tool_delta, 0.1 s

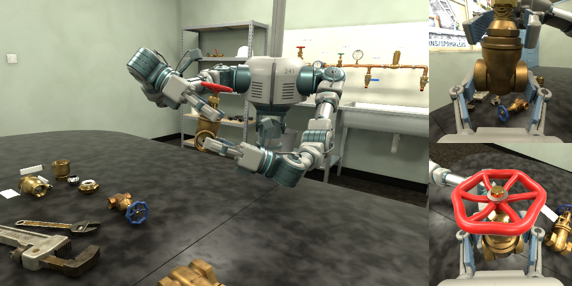R 6 106 677, 83 51 -23, -19 -14 -97, 58. L -13 169 673, -94 -34 -1, -4 10 99, 71. Base. Camera 396, 1 25 97, 100 -3 0

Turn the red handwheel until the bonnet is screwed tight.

R501501499487500504490 L502501501501500500490 B500500500
